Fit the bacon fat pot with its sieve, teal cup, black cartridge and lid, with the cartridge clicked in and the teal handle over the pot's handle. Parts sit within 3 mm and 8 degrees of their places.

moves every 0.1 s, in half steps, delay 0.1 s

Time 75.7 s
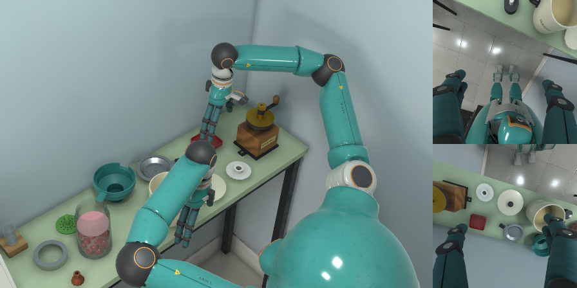C543 R525798591500600499454499411126t500425646i512574647m488574647e598754601 L511808506500600500546500589126t500575645i512426647m488426647e482762439

hold
B505502500
B516508502
B530515503
B541520504
B546522504
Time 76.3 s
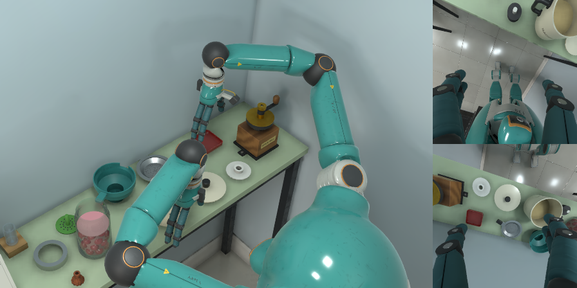C543 R516798591499600500454499411126t500425646i512574647m488574647e591754601 L502807506499600500545500589126t500575645i512426647m488426647e475761439

B542520504
B531515503
B516508502
hold
hold
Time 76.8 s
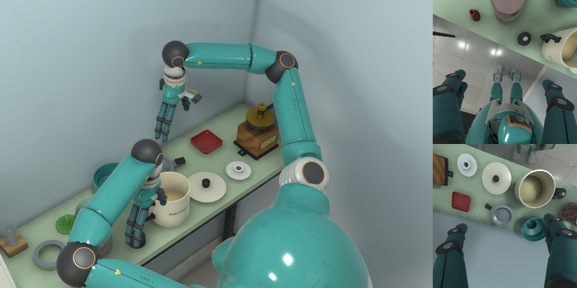C543 R494798591500600500455500411126t500425646i512574647m488574647e567754601 L480808505500600500544500590126t500575645i512426647m488426647e454762438

hold
hold
hold
hold
hold
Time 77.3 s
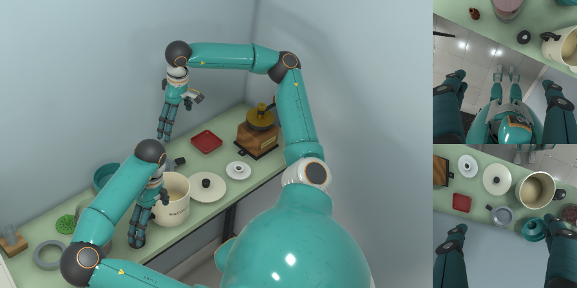C543 R495798591500600499455499411126t500425646i512574647m488574647e568754601 L482808505500600500544500590126t500575645i512426647m488426647e455762438

hold
hold
R496502499500498500500t500501500i500499500m500499500
R481510489500490500500t500509500i500491500m500491500
R460518475500478500500t500512500i500488500m500488500
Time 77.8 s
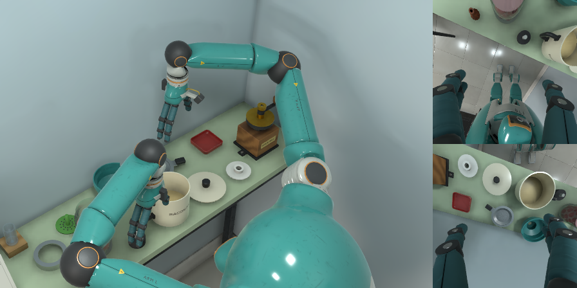C543 R494798590500600499457499410126t500426646i512573647m488573647e568754601 L482808505500600500544500590126t500575645i512426647m488426647e455762438

R440528461500462500500t500511500i500489500m500489500
R427536454500448500500t500508499i500490499m500490499
R423540450500438500500t500506500i500489500m500489500
R423538450500432500500t500506500i500489500m500489500
R426538451500430500500t500506500i500488500m500488500
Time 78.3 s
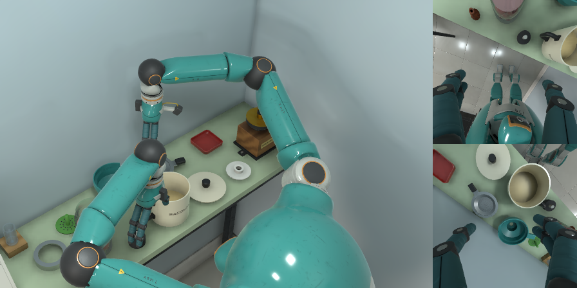C543 R477807579501600499501499400096t500441646i512554647m488554647e551756597 L482808505500600500544500590126t500575645i512426647m488426647e455762438

R428540452501430503500t500507500i500489500m500489500
R430542453499430502500t500508500i500489500m500489500
R430542453500430500500t500509500i500488500m500488500e433524456
R431546451500430500500t500509500i500488500m500488500
R431550451501432503500t500509500i500488500m500488500
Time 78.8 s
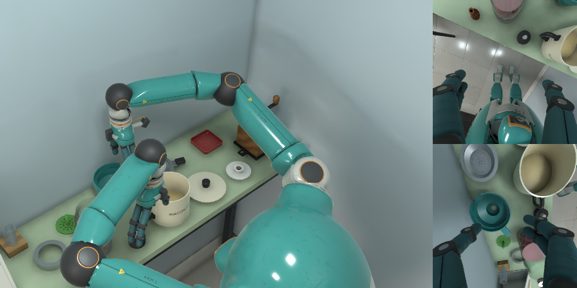C543 R457819565501600500563499422068t500452646i512537647m488537647e530763587 L482808505500600500544500590126t500575645i512426647m488426647e455762438

R433556456501438503500t500509500i500495500m500495500
R440560461499446502500t500511500i500495500m500495500
R461556473500462500500t500512500
R481546487502478501500t500503499i500496499m500496499
R493526495501490503500t500511497i500489497m500489497
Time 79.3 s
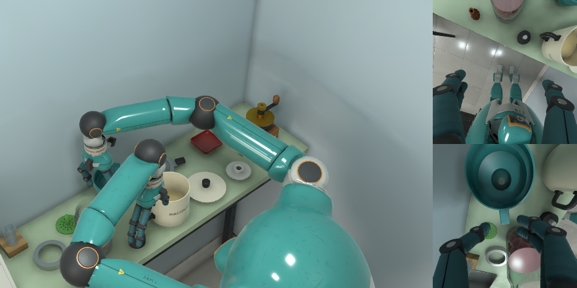C543 R442834555501600500592499460043t500468646i512528647m488528647e515774573 L482808505500600500544500590126t500575645i512426647m488426647e455762438

R498508499499496502500t500504499i500497499m500497499
R500500500t500513497i500493498m500493498
Rt500499501i500505501m500505501
R500504500t500500501i500499501m500499501
R502518501t500501502i500499502m500499502
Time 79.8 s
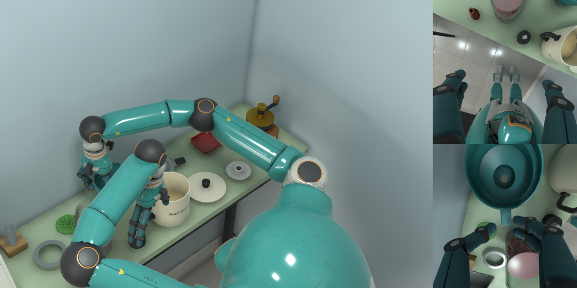C543 R442836555500600500593500463030t500476644i512523645m488523645e514776573 L482808505500600500544500590126t500575645i512426647m488426647e455762438

R504534501500498500500t500503501
R504540501t500504500i500496500m500496500
R502534501500498500500t500504500i500495500m500495500
R500518500t500505500i500495500m500495500
Ri500495500m500495500
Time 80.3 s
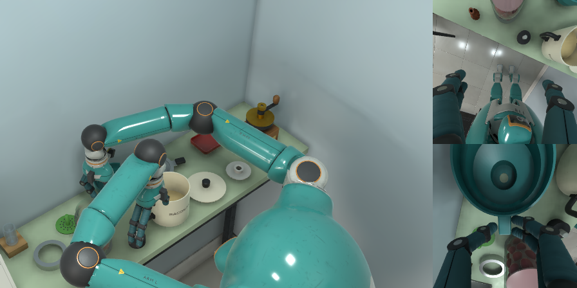C543 R442844555500600500593500464022t500479645i512518647m488518647e514780575 L482808505500600500544500590126t500575645i512426647m488426647e455762438

Rt500499500i500499500m500495500
Rt500505498i500495498m500496498
R500502500t500517493i500487495m500488495
Rt500528487i500480491m500482491
Rt500529485i500478490m500479490
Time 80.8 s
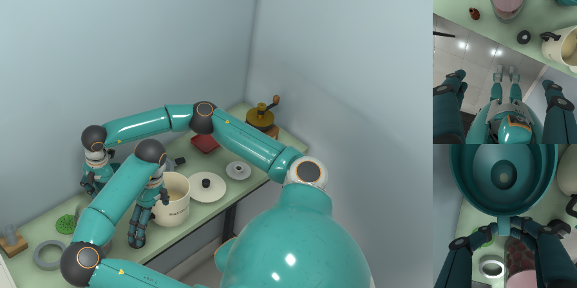C543 R442844555500600500593500464017t500481645i512516646m488515646e514780575 L482808505500600500544500590126t500575645i512426647m488426647e455762438

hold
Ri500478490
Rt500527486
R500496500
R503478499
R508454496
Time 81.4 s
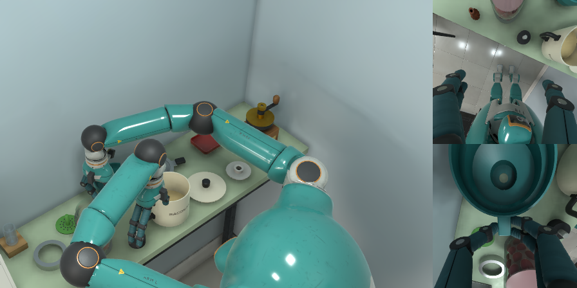C543 R442844555500600500593500464016t500483645i512516646m488515646e514780574 L482808505500600500544500590126t500575645i512426647m488426647e455762438

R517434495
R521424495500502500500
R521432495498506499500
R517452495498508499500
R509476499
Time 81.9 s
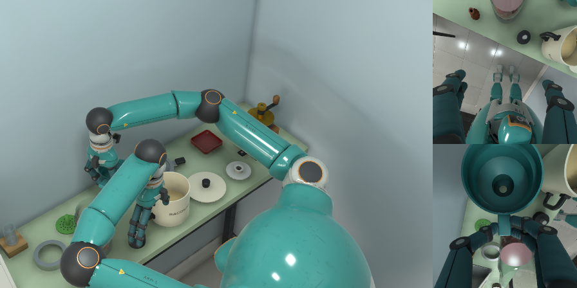C543 R447827554500600499592500461016t500483645i512516646m488515646e518771577 L482808505500600500544500590126t500575645i512426647m488426647e455762438

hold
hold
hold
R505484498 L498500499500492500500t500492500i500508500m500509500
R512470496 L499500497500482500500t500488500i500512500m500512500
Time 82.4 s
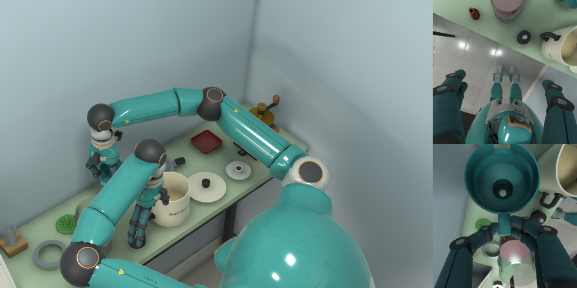C543 R448825554500600499592500460016t500483645i512516646m488515646e519770577 L482808505500600500544500590126t500575646i512426647m488426647e455762438

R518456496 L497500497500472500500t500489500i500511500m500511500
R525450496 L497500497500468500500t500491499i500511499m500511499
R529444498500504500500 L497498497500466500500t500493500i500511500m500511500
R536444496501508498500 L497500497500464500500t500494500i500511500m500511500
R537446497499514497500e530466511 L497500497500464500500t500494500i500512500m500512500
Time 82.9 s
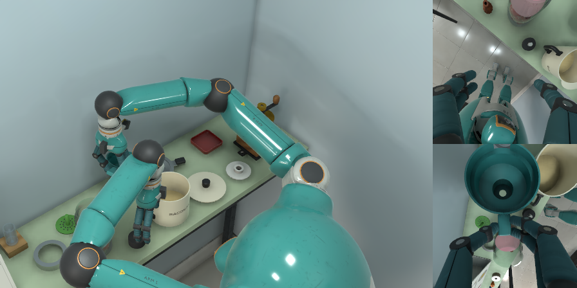C543 R454811553500600499591500459016t500483645i512516646m488515646e523763579 L481808504500600500517500599096t500559646i512445647m488446647e455760436

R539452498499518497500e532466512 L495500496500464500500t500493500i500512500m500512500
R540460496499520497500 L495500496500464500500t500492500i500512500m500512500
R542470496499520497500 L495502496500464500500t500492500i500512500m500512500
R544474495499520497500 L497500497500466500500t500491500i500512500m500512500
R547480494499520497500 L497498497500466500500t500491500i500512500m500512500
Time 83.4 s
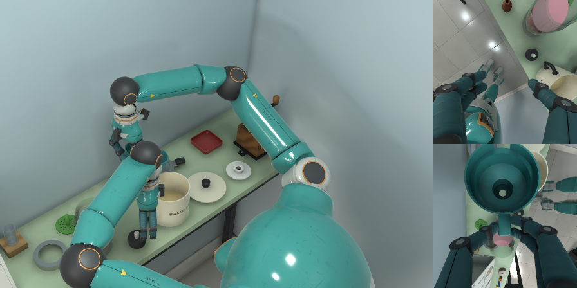C543 R466800552501600498582498443016t500483645i512516646m488515646e531755583 L480808503500600500482500598068t500548646i512463647m488463647e456759434

R550490491499520497500 L497498497500464500500t500491500i500512500m500512500
R551502489499520497500 L494500498500464500500t500489500i500511500m500511500
R542522490499518497500 L494500498500466500500t500488500i500505500m500505500
R533542491500514496500 L495500496500466500500t500488500i500504500m500504500e503488491
R515556493505508493500 L495500496500464500500t500488500
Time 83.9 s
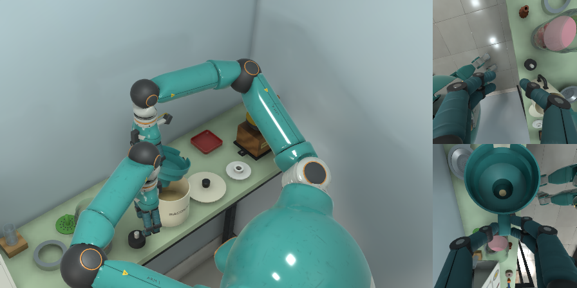C543 R478802549502600497571496429016t500483645i512516646m488515646e540753589 L479808503500600500451500587038t500532646i512477647m488477647e456757433

R498556493509504488500 L497500497500464500500t500494498i500507498m500507498
R488548491512500485500 L495500496500464500500t500497500i500501500m500501500
R488536491514500486500 L495500496500464500500t500493498i500505499m500505499
R493528491512500485500 L495500496500466500500t500485495i500510497m500509497
R494524493510500489500 L497500497500466500500t500499500i500498500m500498500
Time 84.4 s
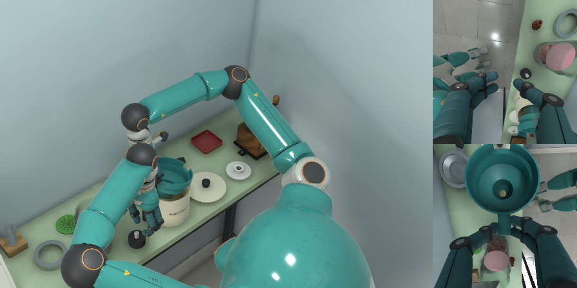C543 R478815547513599506568495427016t500483645i512516646m488515646e533757586 L478808502500600500424500565022t500521645i512482646m488482646e457754431

R495518496507500492500 L497500497500468500500t500504502i500495501m500495501
R497512497507500494500 L497500497500472500500
R497506497 L498500499500484500500
hold
hold
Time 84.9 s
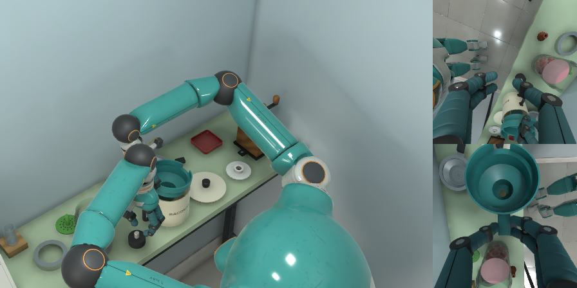C543 R477818546519597512568495427016t500483645i512516646m488515646e528758582 L477808501500600500411500546025t500522645i512479646m488479646e458753430

hold
R502510501501498498500
R504522501501496496500
R506522502
R505516504503500497500
R501518503504500495500
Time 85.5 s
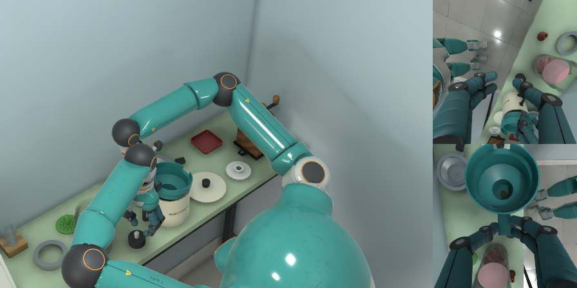C543 R478822547520597512569495428016t500483645i512516646m488515646e527760582 L477808501500600500411500547025t500522645i512479646m488479646e458753430

R499526497505500493500
R495530496508500490500
R495530496510500489500
R497526497510500491500
R497520497507500494500
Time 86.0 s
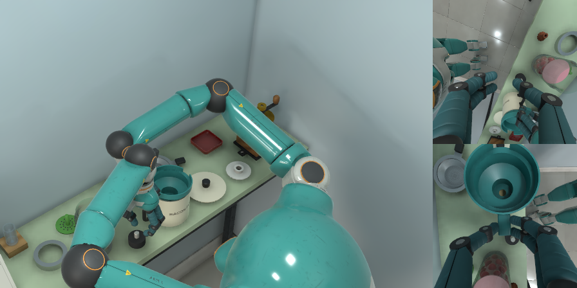C543 R477829546528594518569494428016t500483645i512516646m488515646e522764578 L477808501500600500411500547025t500522645i512479646m488479646e458753430

R499510497
hold
hold
Rt500514494i500488496m500489496
Rt500499500i500499500m500499500
Rt500499500i500501500m500501500
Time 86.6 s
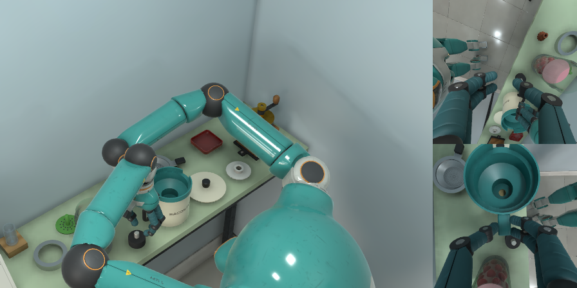C543 R477831546530593521569494428016t500482645i512516646m488515646e520765576 L477808501500600500412500547025t500522645i512479646m488479646e458753430

R500498500t500498500i500503500m500503500
Rt500498500i500504500m500504500
Rt500494500i500507500m500508500
Rt500494500
Rt500497500
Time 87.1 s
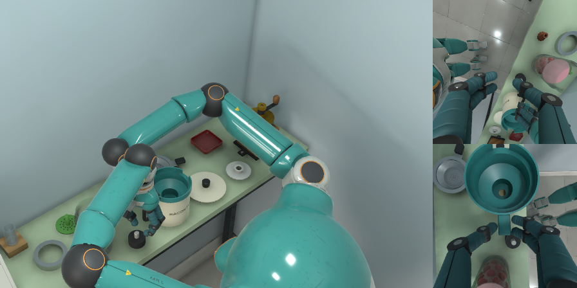C543 R477831546530593521569494428026t500478645i512520647m488520646e520765576 L477808501500600500412500547025t500522645i512479646m488479646e458753430

R499498502t500497500i500504500m500504500e501490496
R502478507e505482498
R504458518
R510448548
R517450575e542468531 L499502504
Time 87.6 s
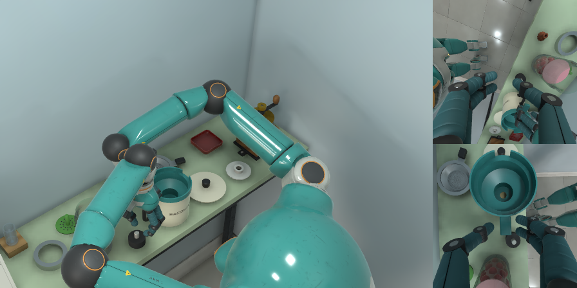C543 R477826548530593521569494428037t500473645i512526647m488526647e522762576 L477808501500600500411500547025t500522645i512479646m488479646e458753430

R522464591500502500500e553468537 L497520520
R524480596499504504500e554482544 L492540540
R527502600495512509500e565502560 L487560559
R530512598490520515500e578510565 L483568575
R532522593488524521500 L484574577
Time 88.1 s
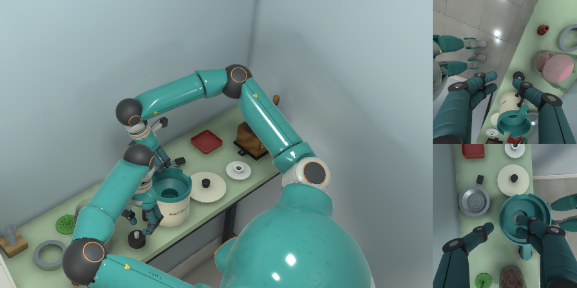C543 R483819572528595518566495425037t500472645i512527647m488527647e536757588 L475816509500600500411500546025t500522645i512479646m488479646e457757437

R533528585489524524500 L484578573e502542569
R531534578492524523500 L483580568e505544566
R532540576492524523500 L484582560e506546558
R535550577492522523500 L489574541e503540537
R535558577495520519500 L496556522
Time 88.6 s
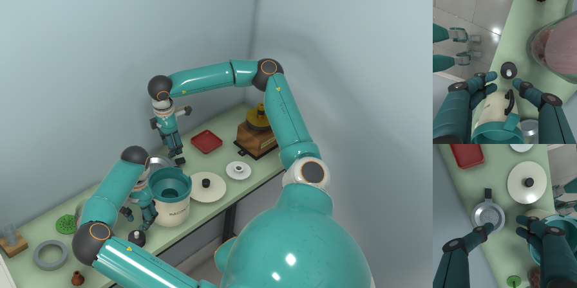C543 R491827595509599503547498412037t500472645i512527647m488527647e559762603 L470837528500600499411501546025t500522645i512479646m488479646e457769456

R533566568498512512500 L499530508
R527572555
R515566533
R507552515 L500500500
R502530505
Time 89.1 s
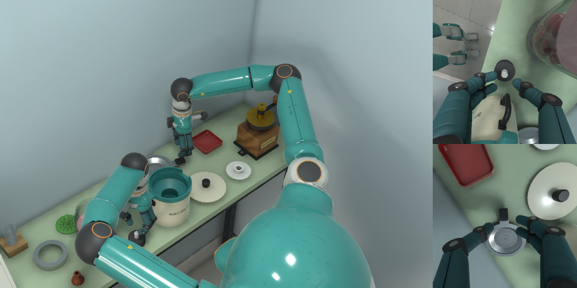C543 R499845611500600500539500408037t500472645i512527647m488527647e571770608 L470845531500600500411500547025t500522645i512479646m488479646e457773459

hold
hold
hold
L498522499t500495500i500504500m500504500
L496542500
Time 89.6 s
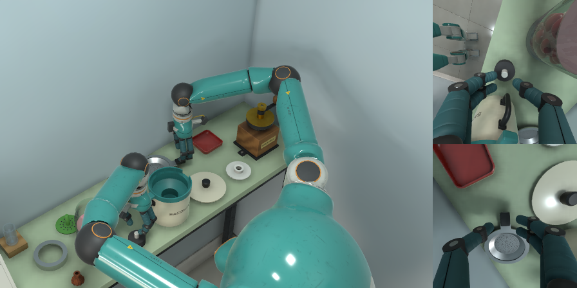C543 R499849612500600500539500408037t500472645i512527647m488527647e571771609 L470845531500600500411500547025t500522646i512479646m488479646e457773459

L496546500t500495500i500504500m500504500
L498536499t500495500i500504500m500504500
L500522500t500495500i500504500m500504500
L500506500t500495500i500504500m500504500
Lt500495500i500504500m500504500
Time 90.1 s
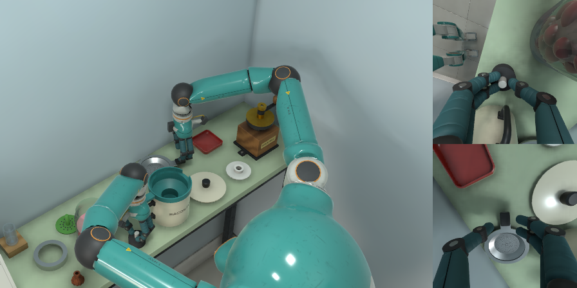C543 R499849611500600500539500408037t500472645i512527647m488527647e571771609 L469855531500600500411500547011t500514645i512485646m488485646e457779460

Lt500495500i500504500m500504500
Lt500495500i500505500m500502500
Lt500494500i500505500m500499500
Lt500499500i500506500
Li500507499
Lt500497499i500503499m500501500
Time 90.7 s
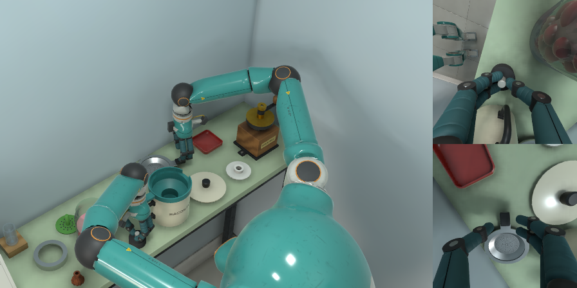C543 R499849611500600500539500408037t500472645i512527647m488527647e571771609 L469854531500600500411500547005t500510646i512490648m488486647e457778460

Lt500493497i500504498m500504499
L498500499t500489496i500507497m500506498
L503480497t500488495i500509496m500507497
L510454495
L517428494t500491496
L526414493t500494497i500506497m500505498
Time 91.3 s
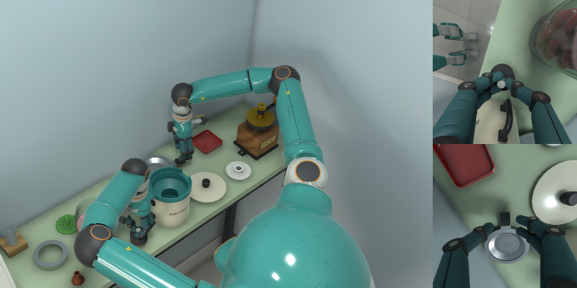C543 R499849612500600500539500408037t500472645i512527647m488527647e571771609 L470848530500600500411500547002t500508646i512490647m488488646e457776459

L529408496
L532408501
L533412514t500493497i500506498
L534418530
L536436554
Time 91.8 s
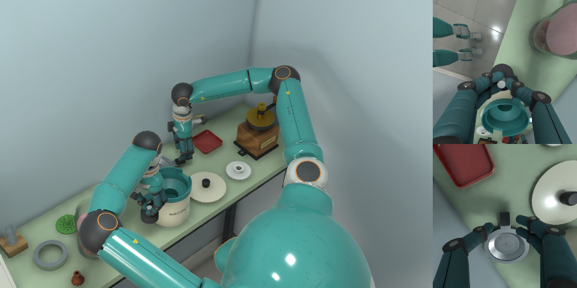C543 R499849611500600500539500408037t500472645i512527647m488527647e571771609 L479823532500600500411500547002t500508646i512490647m488488646e461763459

L534456575
L533484585
L531504582
L525518565t500492496i500507497m500506498
L516522544t500491496i500508497
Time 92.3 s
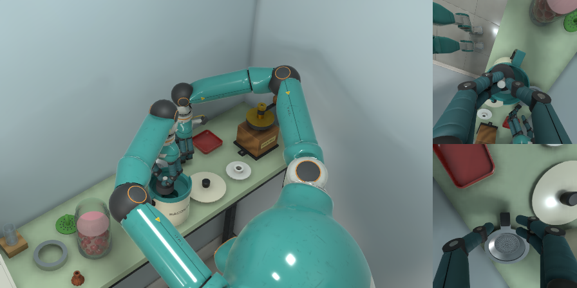C543 R499849612500600500539500408037t500472645i512527647m488527647e571771609 L488816552500600499412501547002t500508646i512490647m488488646e474761477

L506516524i500507497
Lt500493498i500506498m500505499
hold
Lm500505498
L500504500t500493497
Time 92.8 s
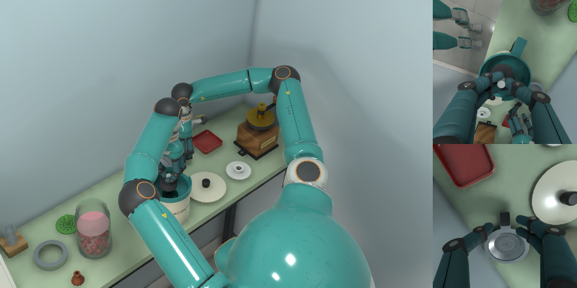C543 R499849611500600500539500408037t500472645i512527647m488527647e571771609 L489819556500600500411500547002t500508646i512490647m488487647e478763483

L501526509503500499500
L502550518503500497500
L504562523
L504562523501500496500
L501548513
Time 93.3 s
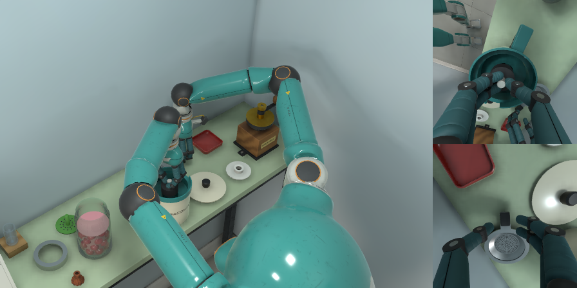C543 R499849612500600500539500408037t500472645i512527647m488527647e571771609 L490830560502600501412501547002t500508646i512490647m488487647e478769485

L500534504
L500522500
L500518500
L502514501
L504512501m500506498
